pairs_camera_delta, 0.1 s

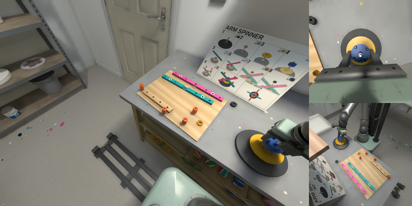R 423 145 402, 24 45 86, 61 62 -50, 55. Base. Camera 491, 0 -62 -78

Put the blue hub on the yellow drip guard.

position x=+0 y=+5 z=+6 grip=-9 | base forward=+0 left=+0 turn_left=+0.0
